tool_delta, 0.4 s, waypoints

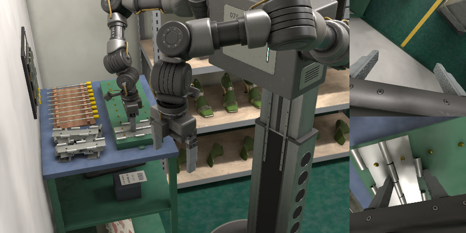R -195 1056 1598, 0 100 0, -25 0 97, 60. L -17 690 909, 0 100 0, 66 0 -75, 110. Base. Camera 1105, -1 54 84, 100 2 0

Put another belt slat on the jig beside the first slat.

R500500501500499498513 L500500500 B500500500
